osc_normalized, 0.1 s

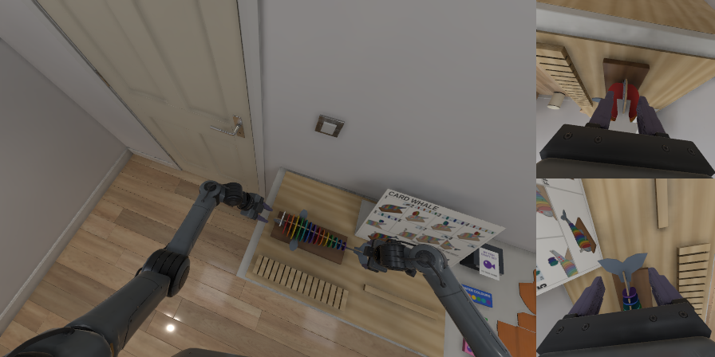R 315 -369 186, 9 -9 -99, -97 23 -10, 77. L 426 42 153, -9 -59 -80, 97 -24 7, 41. Base. Camera 218 8 1041, 39 5 -92, 13 -99 0

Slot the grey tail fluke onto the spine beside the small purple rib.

[-0.065, -0.076, 0.068, -0.077, -0.060, -0.010, -1.00, -0.013, 0.045, 0.045, 0.023, -0.083, 0.009, -0.73, 0.000, 0.000, 0.000]
